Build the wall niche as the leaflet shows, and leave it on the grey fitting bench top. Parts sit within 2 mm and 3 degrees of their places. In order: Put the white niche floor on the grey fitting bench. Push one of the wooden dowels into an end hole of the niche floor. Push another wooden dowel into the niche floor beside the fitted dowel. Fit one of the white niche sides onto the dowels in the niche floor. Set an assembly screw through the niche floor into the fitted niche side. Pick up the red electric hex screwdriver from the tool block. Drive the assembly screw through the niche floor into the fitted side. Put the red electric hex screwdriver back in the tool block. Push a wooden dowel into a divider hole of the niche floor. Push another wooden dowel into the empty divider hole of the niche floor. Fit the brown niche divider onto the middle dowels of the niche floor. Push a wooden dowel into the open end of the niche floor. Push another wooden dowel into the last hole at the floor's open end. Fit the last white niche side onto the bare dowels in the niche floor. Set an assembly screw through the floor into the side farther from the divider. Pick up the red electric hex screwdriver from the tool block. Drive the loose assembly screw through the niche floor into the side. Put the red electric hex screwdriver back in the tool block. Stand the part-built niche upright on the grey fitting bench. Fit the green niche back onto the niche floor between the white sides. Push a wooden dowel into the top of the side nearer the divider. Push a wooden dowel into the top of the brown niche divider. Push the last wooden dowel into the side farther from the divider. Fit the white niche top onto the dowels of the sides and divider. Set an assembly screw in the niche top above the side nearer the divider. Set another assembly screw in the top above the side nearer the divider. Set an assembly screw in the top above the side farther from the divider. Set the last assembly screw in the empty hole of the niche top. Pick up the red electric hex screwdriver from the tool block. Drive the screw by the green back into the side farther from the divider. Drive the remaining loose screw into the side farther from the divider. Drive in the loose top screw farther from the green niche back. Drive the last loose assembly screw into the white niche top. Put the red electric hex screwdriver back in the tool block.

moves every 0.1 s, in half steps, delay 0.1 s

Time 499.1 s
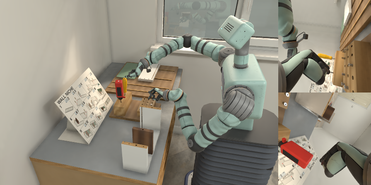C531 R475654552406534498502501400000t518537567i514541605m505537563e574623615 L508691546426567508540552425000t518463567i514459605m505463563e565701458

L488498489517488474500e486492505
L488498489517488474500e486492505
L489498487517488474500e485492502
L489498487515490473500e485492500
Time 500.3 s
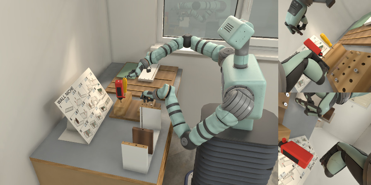C531 R475655552406534498502501400000t518537567i514541605m505537563e574623616 L501692540475593527585535460000t518463567i514459605m505463563e556696458

L494498492510494486500e482490489
L498498493507496489500e486492492
hold
hold
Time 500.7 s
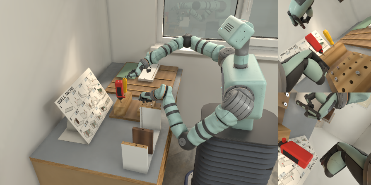C531 R475655552406534498502501400000t518537567i514541605m505537563e574623616 L500693539483593532590528466000t518463567i514459605m505463563e553694456

hold
hold
hold
R502498494
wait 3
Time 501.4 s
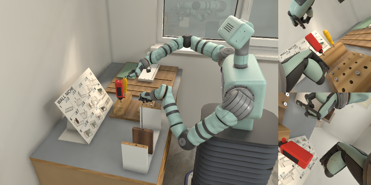C531 R474655552406534498502501400000t518537567i514541605m505537563e574623615 L500693539483593532590528466000t518463567i514459605m505463563e553694455

R503496495
R503496488
R503496474499498498500e488512491
R500498461496496493500e481534487
R498498452494498490500e476540481
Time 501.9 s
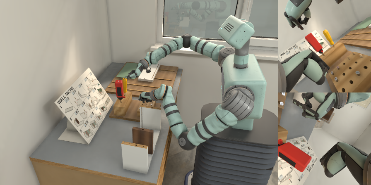C531 R474655548407536497503500400000t518537567i514541605m505537563e573623614 L500693539483593532590528466000t518463567i514459605m505463563e553694455

R495496447491502487500e473546476
R488490451489508487500e472554472
R482486460485516488500e472562466
R473482476476530488500e475570462
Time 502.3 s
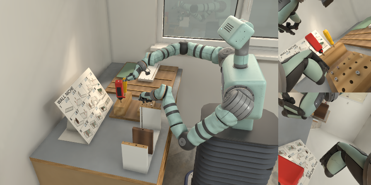C531 R472654538410544497499493400000t518537567i514541605m505537563e567632609 L500693539483593532590528466000t518463567i514459605m505463563e553694455

R465480501469544486500e478576457
R459480531460556487500e484582452
R455484563449570489500e491586448
R460496597439582488500e498588446
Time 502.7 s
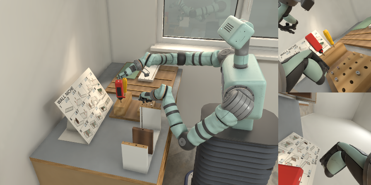C531 R463651542418556515463469412000t518537567i514541605m505537563e563648600 L500693539483593532590528466000t518463567i514459605m505463563e553694455

R471516627432594490500e505588443
R490540648429602494500e511584441
R513564663431606496500e518580441
R538586663436608500500
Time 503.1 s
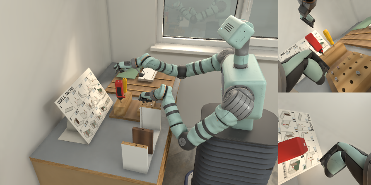C531 R459658572442575531418445483000t518537567i514541605m505537563e564667589 L500693539483593532590528466000t518463567i514459605m505463563e553694455

R562602651444606502500
R579606630456600501500
R589604610467590500500
R588592583477576500500
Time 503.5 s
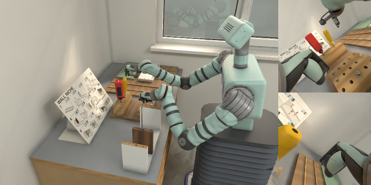C531 R473682605468589532438455564000t518537567i514541605m505537563e570682578 L500693539483593532590528466000t518463567i514459605m505463563e553694455

R577574560485562500500
R560552539492546498500e508514471
R539528518499528498500
R515508504
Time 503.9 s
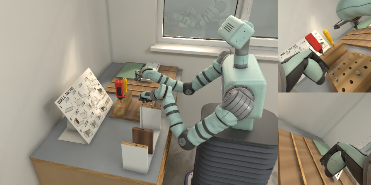C531 R489697617482593532471464589000t518537567i514541605m505537563e574688571 L500693539483593532590528466000t518463567i514459605m505463563e553694455

R502498499500502500500
hold
hold
hold
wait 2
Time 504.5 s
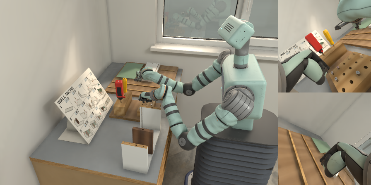C531 R490698618483593533473464589000t518537567i514541605m505537563e575689570 L500693539483593532590528466000t518463567i514459605m505463563e553694455

R500494500
hold
hold
hold
B501496500
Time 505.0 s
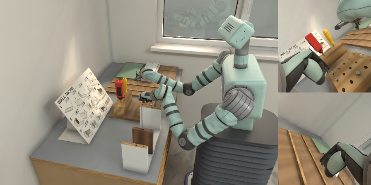C531 R490698618483593533473464589000t518537567i514541605m505537563e574688570 L500693539483593532590528466000t518463567i514459605m505463563e553694455

B502489500
B503480500
B505471500
B506462500
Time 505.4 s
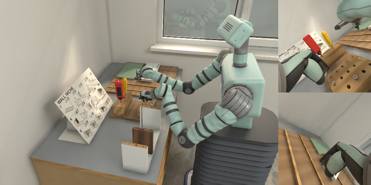C531 R490697623483593533473463589000t518537567i514541605m505537563e575688575 L500693544483593533590528466000t518463567i514459605m505463563e553694460

B507455500
B508449500
B509444500
B510439500
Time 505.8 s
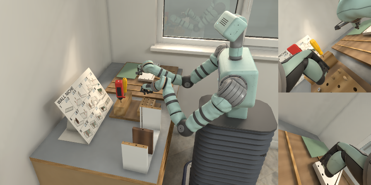C531 R492698645483593533473464589000t518537567i514541605m505537563e577688594 L502693566483593533590528466000t518463567i514459605m505463563e555694480

R501498502 B511436500
B511434500
B511433499
B511434499
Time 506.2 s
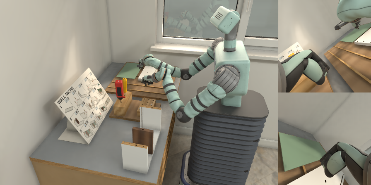C531 R494698675483593533473464589000t518537567i514541605m505537563e579688623 L505693595483593532590528466000t518463567i514459605m505463563e557694508

B510436500
B510440500
B509445500
B508450500
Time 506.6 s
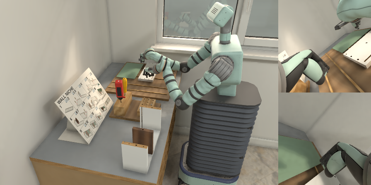C531 R497698704483593533473464589000t518537567i514541605m505537563e581688652 L508693624483593532590528466000t518463567i514459605m505463563e560694537

B507457500
B506464500
B505472500
B503481500
